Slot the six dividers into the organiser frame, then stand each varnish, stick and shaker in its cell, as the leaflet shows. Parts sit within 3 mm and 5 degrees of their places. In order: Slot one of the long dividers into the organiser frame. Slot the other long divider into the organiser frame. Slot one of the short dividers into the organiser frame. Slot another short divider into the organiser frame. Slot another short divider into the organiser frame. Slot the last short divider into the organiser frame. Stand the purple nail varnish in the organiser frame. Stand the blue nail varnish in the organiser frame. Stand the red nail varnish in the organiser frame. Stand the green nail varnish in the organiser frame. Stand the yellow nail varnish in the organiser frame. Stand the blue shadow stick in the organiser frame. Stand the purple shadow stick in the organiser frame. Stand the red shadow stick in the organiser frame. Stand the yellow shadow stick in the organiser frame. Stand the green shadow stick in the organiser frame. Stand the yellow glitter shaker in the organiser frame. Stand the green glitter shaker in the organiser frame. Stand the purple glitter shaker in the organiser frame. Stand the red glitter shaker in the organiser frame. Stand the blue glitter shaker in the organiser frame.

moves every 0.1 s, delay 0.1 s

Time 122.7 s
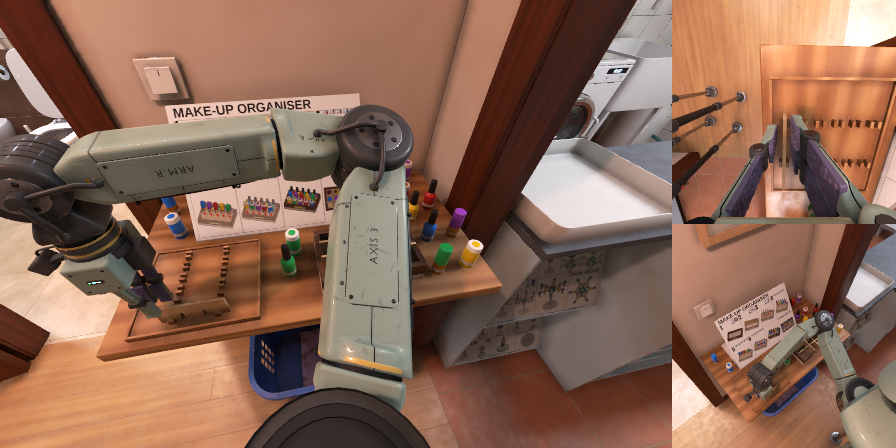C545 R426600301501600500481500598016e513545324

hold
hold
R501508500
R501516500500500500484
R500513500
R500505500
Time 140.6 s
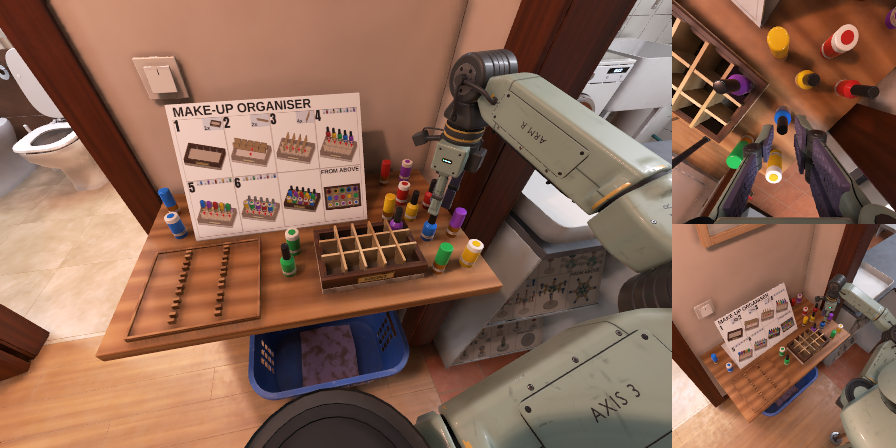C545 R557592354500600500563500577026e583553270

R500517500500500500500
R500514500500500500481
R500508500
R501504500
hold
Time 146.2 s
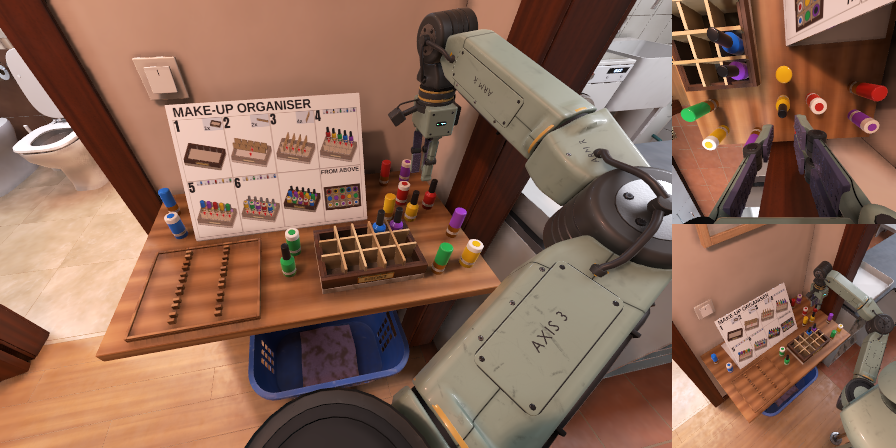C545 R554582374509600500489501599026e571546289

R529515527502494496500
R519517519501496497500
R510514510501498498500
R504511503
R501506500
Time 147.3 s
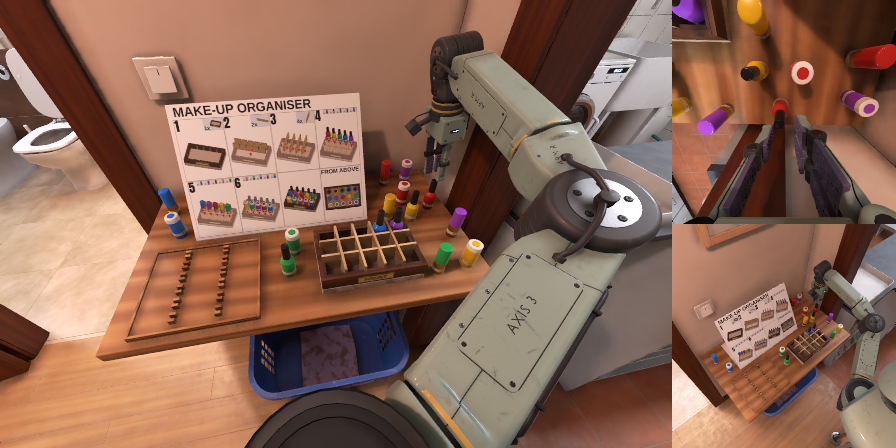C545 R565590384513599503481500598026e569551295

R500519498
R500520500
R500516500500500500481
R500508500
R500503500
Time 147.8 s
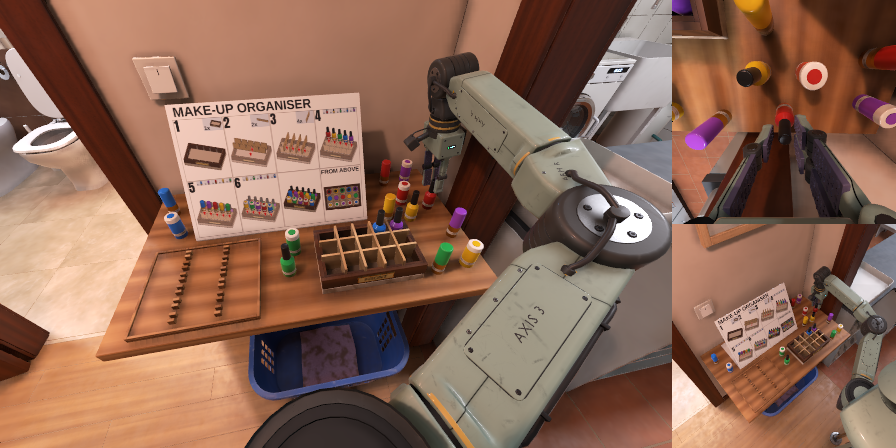C545 R565599383513599503481500598026e571555293

hold
R500501500
hold
hold
hold
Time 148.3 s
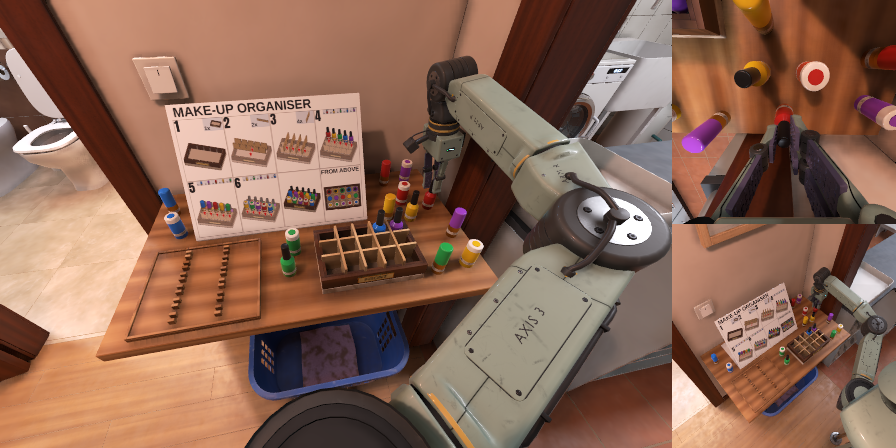C545 R565599383514599503481500598015e572555293

hold
R500488500
R500474500
R500458500
R498451499
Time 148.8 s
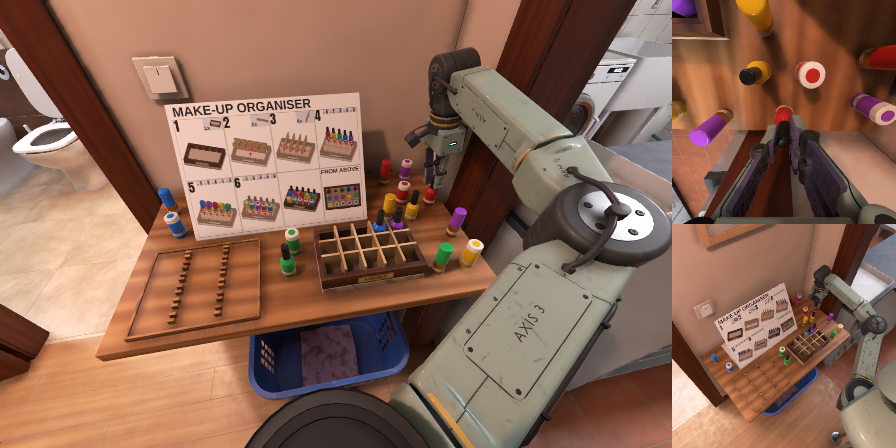C545 R565594383513599503481500598015e570553294

R489452494500501500500
R478459487
R467476480500502499500
R460492475
R456501472499502500500
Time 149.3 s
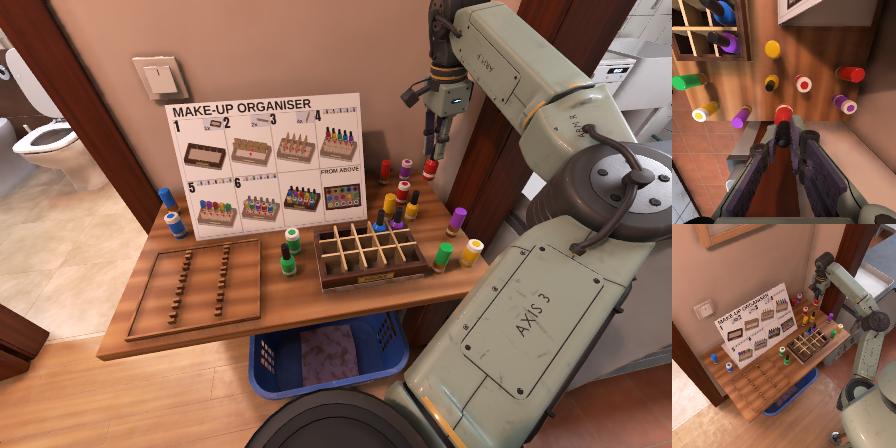C544 R557573378514599503483499599015e566542292

R454503472
R454504472499502501500
R454505472
R454505472499502501500
R455504473
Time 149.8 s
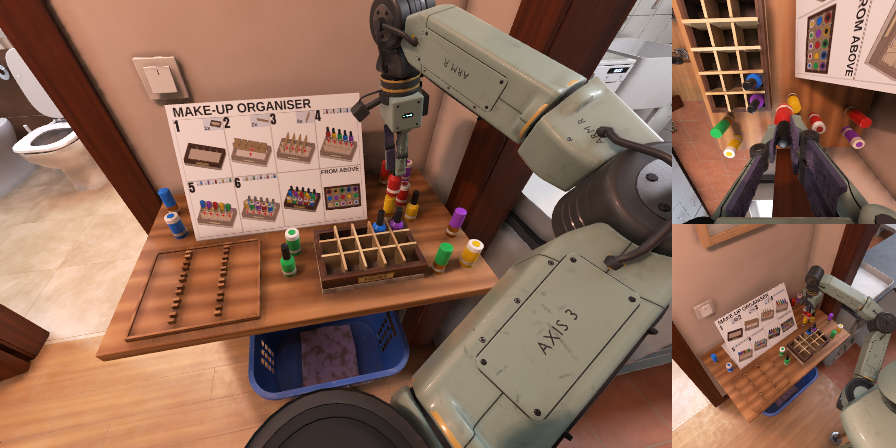C545 R532574363515599503486499599015e569539287

R454504473499501501500
R454504473500502501500
R456505474
R458506475499501501500
R467509480499501501500
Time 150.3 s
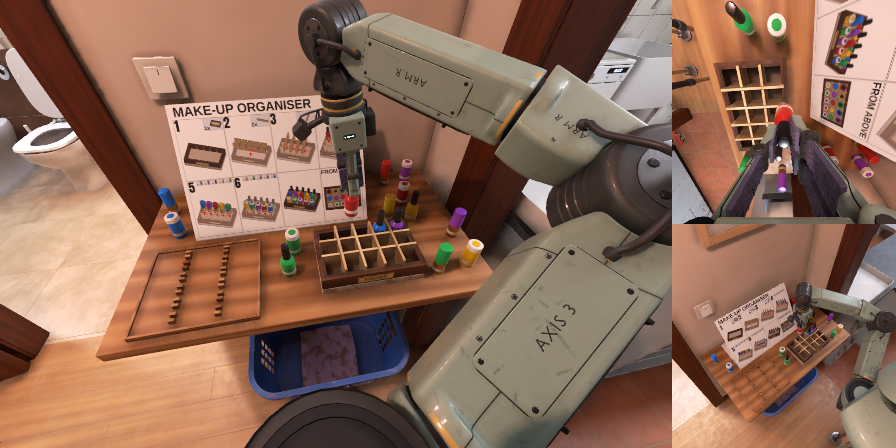C545 R508576349515599503489499599015e565535289

R477512487
R488512493
R496510498
hold
hold
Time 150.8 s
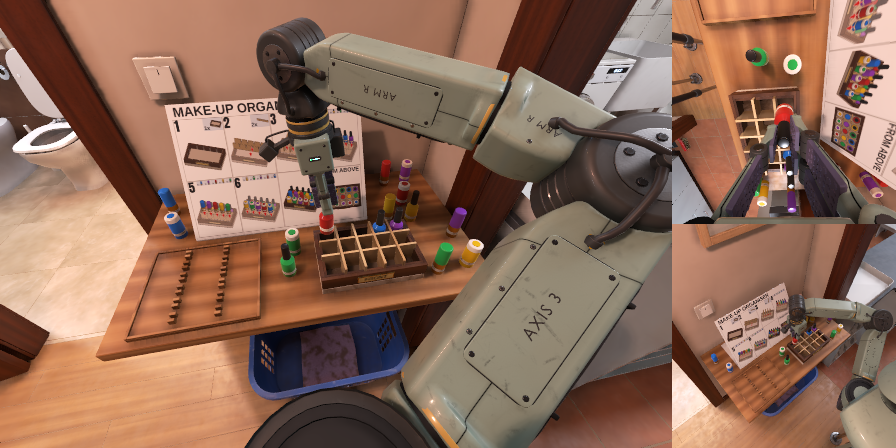C545 R498582342514599502489500599015e563535291

hold
R500507501
R500514501
R500520500
R500522500
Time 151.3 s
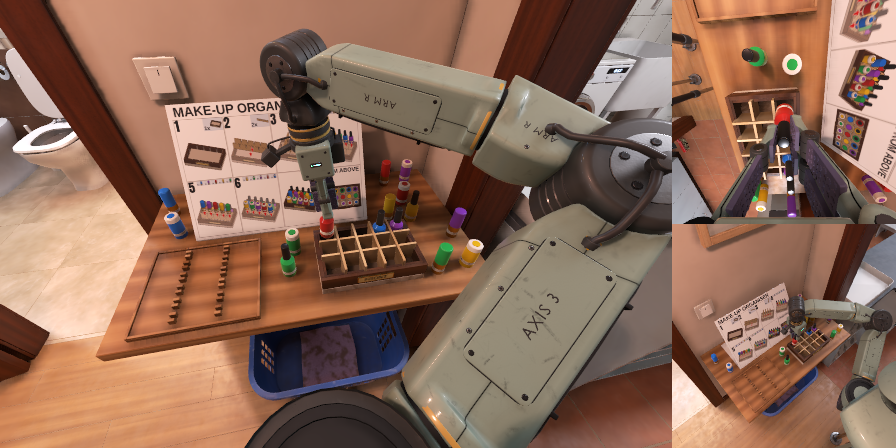C545 R498585343514599501489500599015e564537292

R500520500
R500516500
R500510500
R500505500
hold
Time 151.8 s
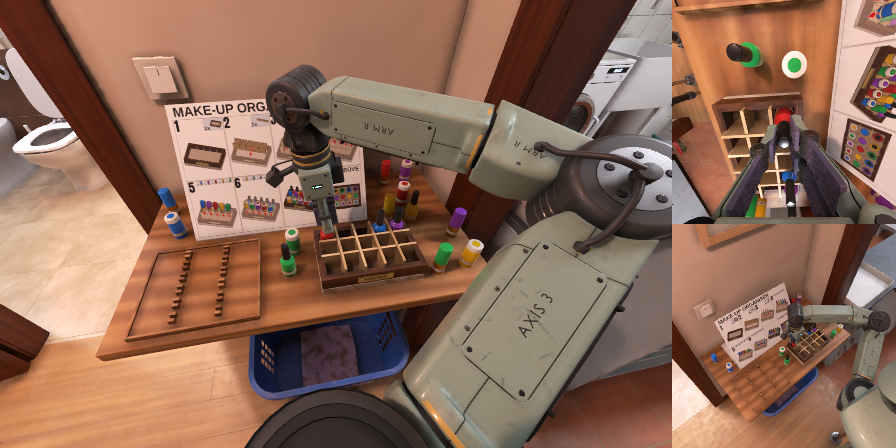C545 R498594343514599502489500599015e565541293

hold
R500500500500500500510
R500500500500500500508
hold
hold
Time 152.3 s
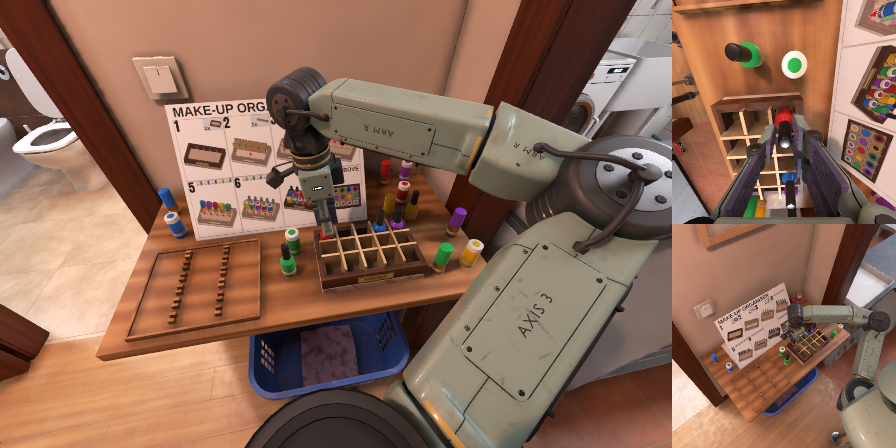C545 R498595343514599502489500599023e565541293

hold
hold
R500486500
R498473499500501501503
R488468491500502503500
R475475483499504505500
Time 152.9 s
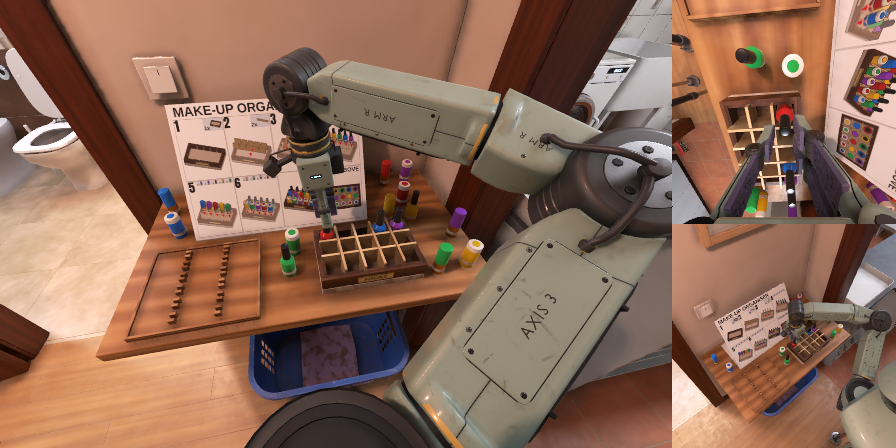C545 R497587342512599502490500600023e564539292

R466492477499504506500e495507512
R462507474499504507500e496515516
R468516478499504507500
R477518484500503505500
R488515492500502503500
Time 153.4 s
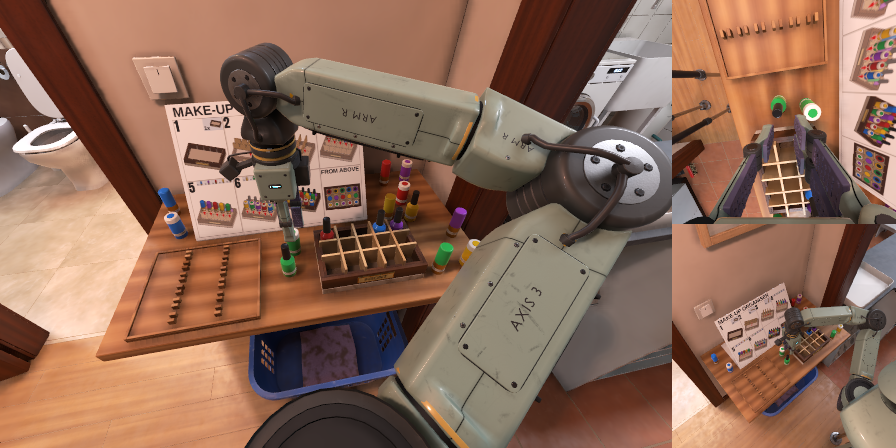C545 R480587331502600500498500600026e562540296

R496510498
R500505500
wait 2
R500500500
hold
R499502498
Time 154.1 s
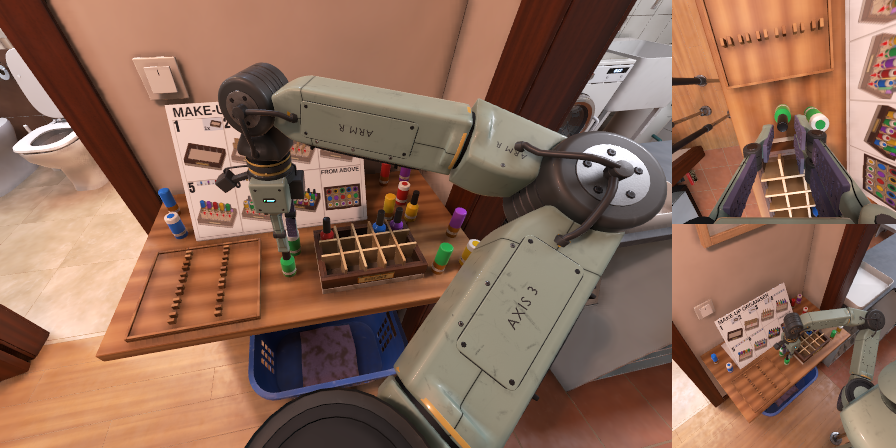C545 R478591330500600500499500600026e562542297

R499505497
R499511498
R500516500
R500517500
R500514500500500500482
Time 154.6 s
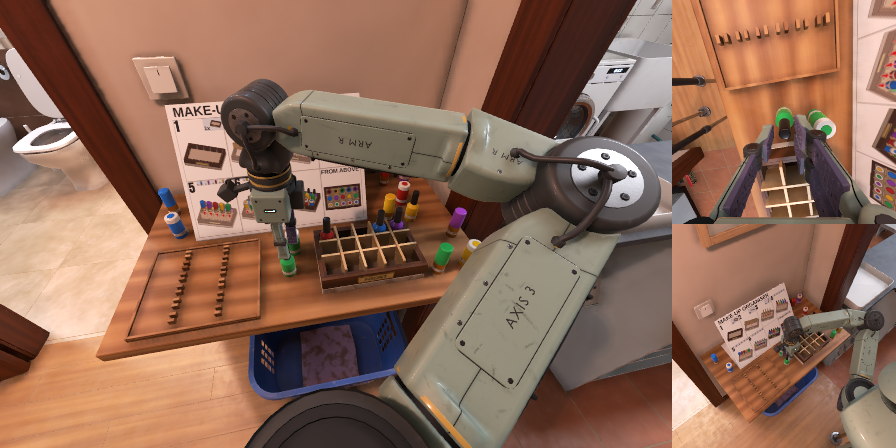C545 R478596329500600500499500600026e562543298

R500508500
R500504500
hold
hold
hold
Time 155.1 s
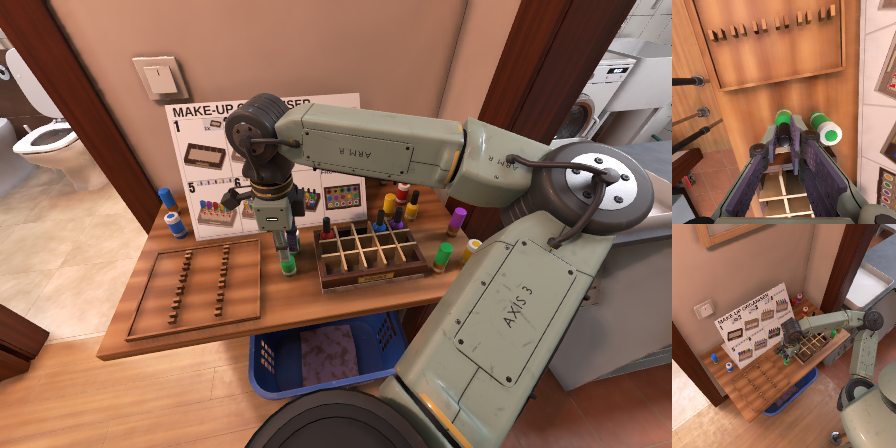C545 R478599329500600500499500600015e563545298

hold
R502489498
R506477496
R515468490
R525465488
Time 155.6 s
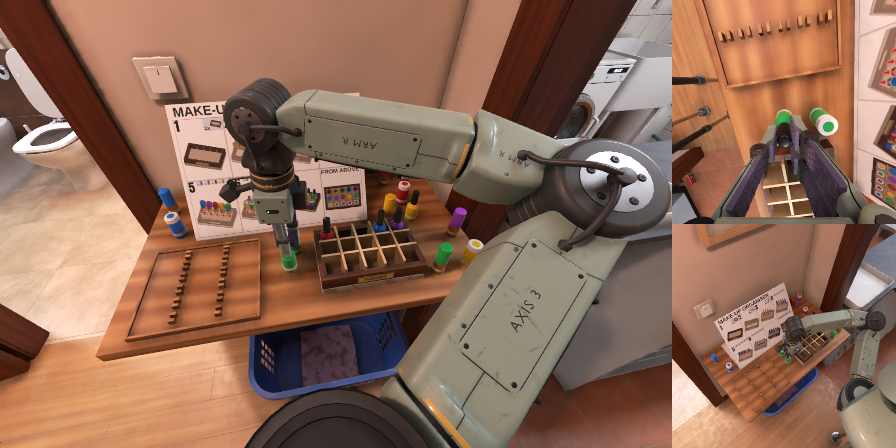C545 R480593327500600501499499600014e564543297

R532467495
R536471507
R538475518
R537480525
R536483529
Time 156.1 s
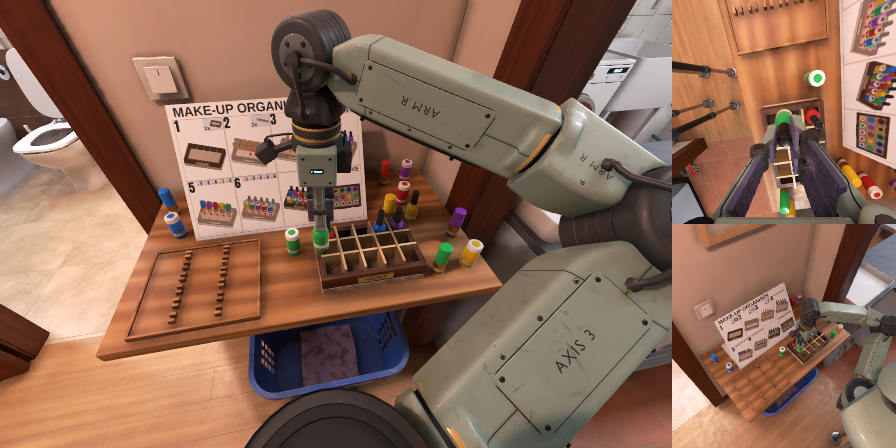C545 R498577330499600500499500600014e572542285

R537487532
R535498531
R532508529e504503496
R520518519e504497492
R510522510e504499493
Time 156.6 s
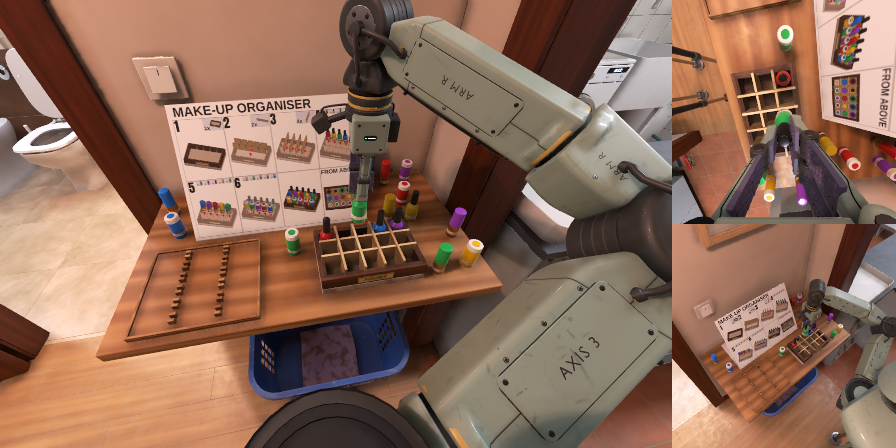C545 R516575345499600500499500600014e574545284

R503518503
R502512501
R500505500
hold
hold
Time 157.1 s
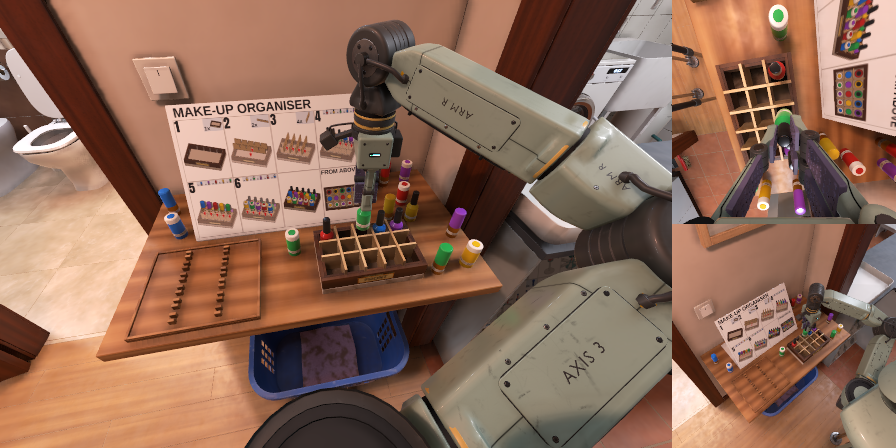C545 R517582346500600500499500600014e576546282

hold
R501507501
R501514501
R501520500
R500522500
R500520500
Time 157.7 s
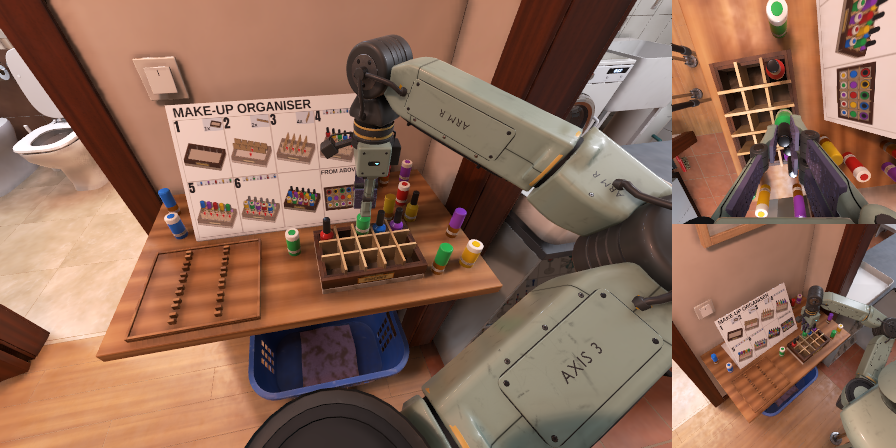C545 R517588347500600500499500600014e577549282

R500516500
R500510500
R500505500
hold
hold
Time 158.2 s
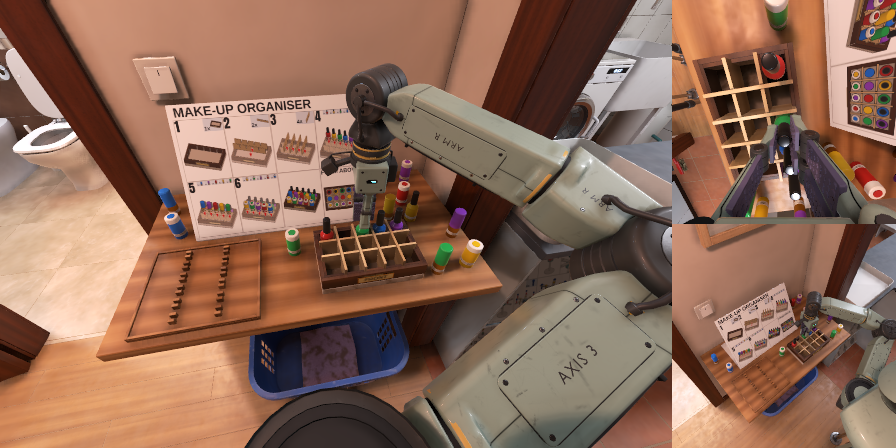C545 R517595347500600500499500600014e578552282

R500500500500500500510
R500500500500500500508
hold
hold
hold
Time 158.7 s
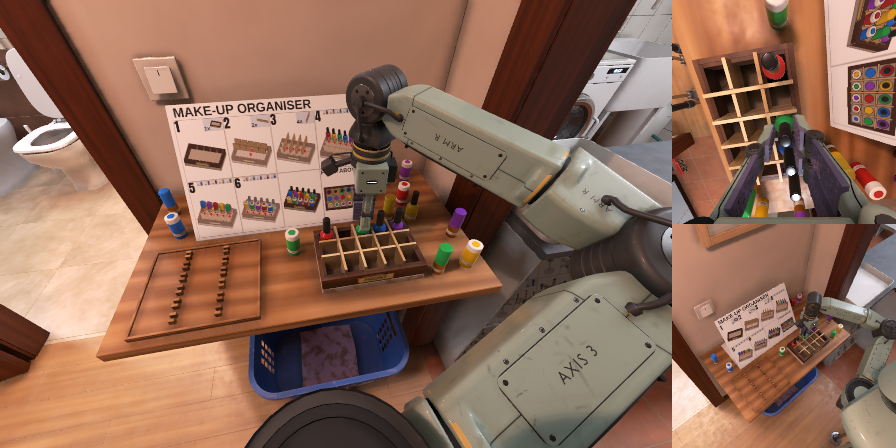C545 R517595347500600500499500600023e578552282

hold
R500486500500500500503
R501471501
R505460504
R512460509
R525477519
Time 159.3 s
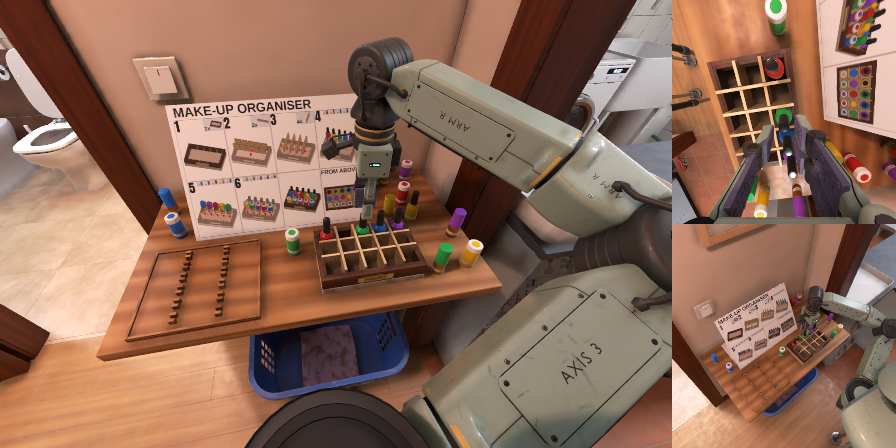C544 R518585347500600500499500600026e576548282

R537497529
R543510534
R543514535
R542515533
R540516532
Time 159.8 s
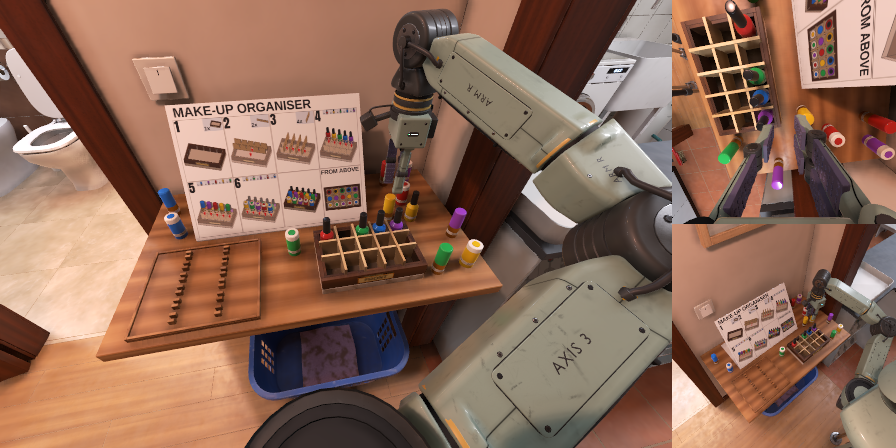C545 R536581362499600500499500600026e575549285

R532518525
R522519517
R511516509
R504511503
hold
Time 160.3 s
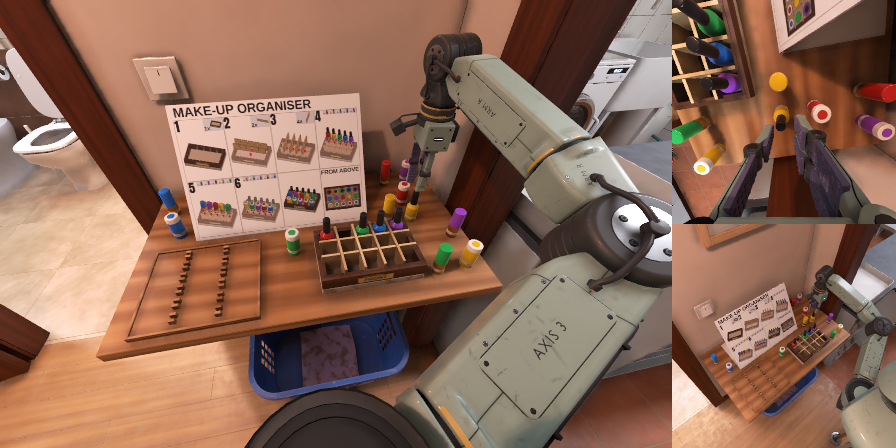C545 R551590373499600500499500600026e574554289

hold
hold
R500502497e502497495
R500505494e503494493
R500512495e503494493
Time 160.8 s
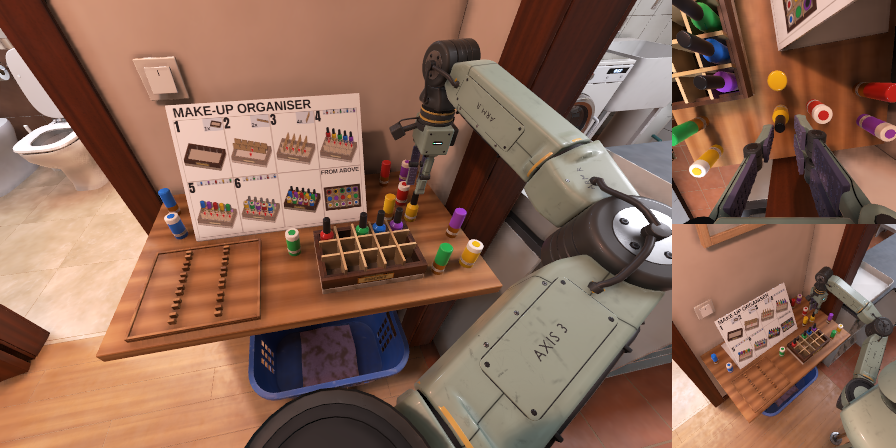C545 R551591372500600500499500600026e575554288

R500517499e502499497
R500517500
R500514500500500500482
R500508500
hold
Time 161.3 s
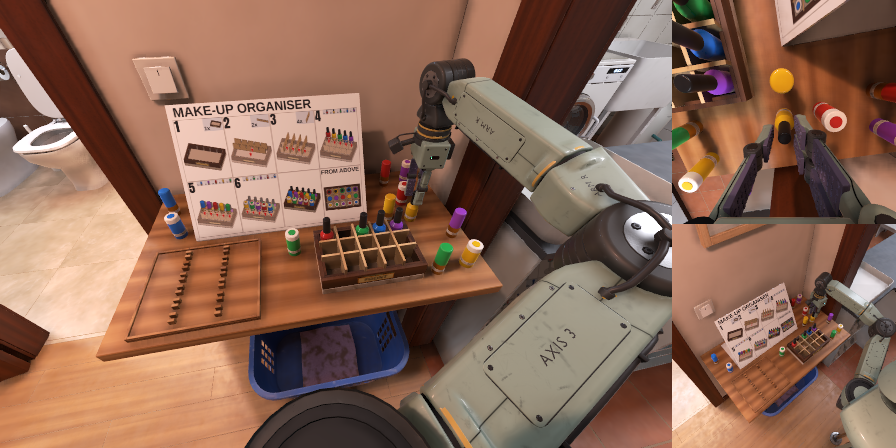C545 R551599371500600500499500600025e576554286

R500501500
hold
hold
R500487500
R499472500
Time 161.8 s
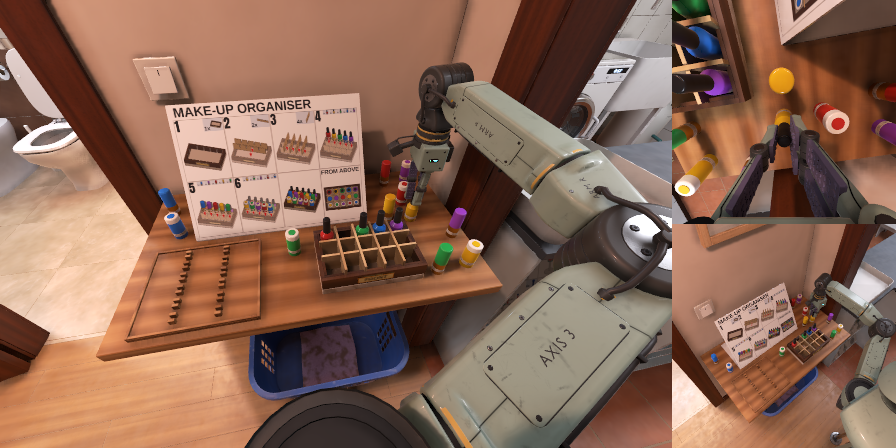C545 R551600371500600500499500600014e577555286

R496457498
R491453494
R480458487
R467465480
R460475475
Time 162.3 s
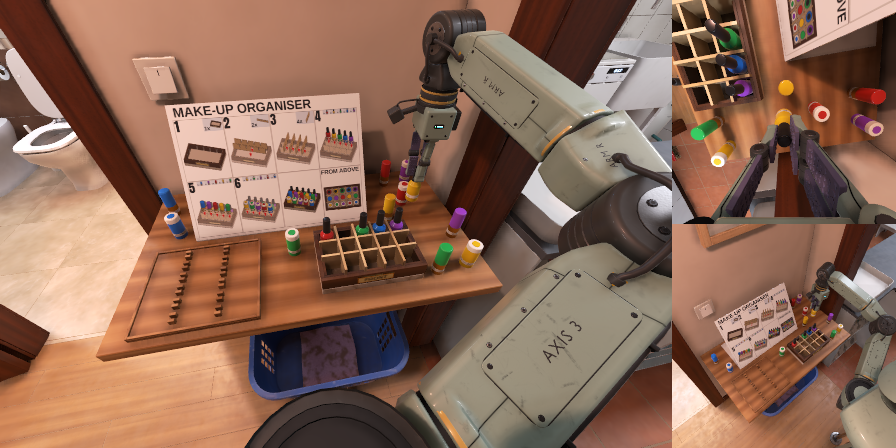C545 R546579368500600501499499600014e573545286

R457481473
R456483472
R455483472
R456486472
R456492473
